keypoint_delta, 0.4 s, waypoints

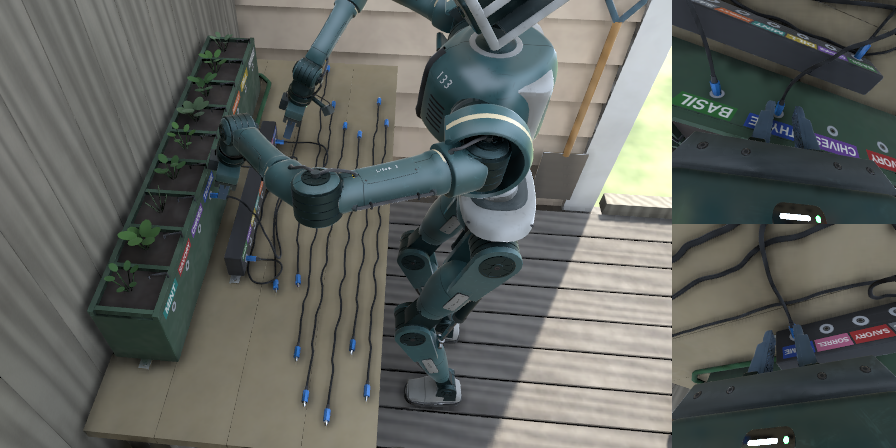R -144 1080 1261, -30 95 6, -17 1 -99, 26. L -273 982 943, -30 95 11, -4 10 -99, 26. Base. Camera 1961, -1 76 65, 100 1 0

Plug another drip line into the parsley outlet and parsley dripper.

R539477559523500519493500529 L549492482512499471480501467 B500500500
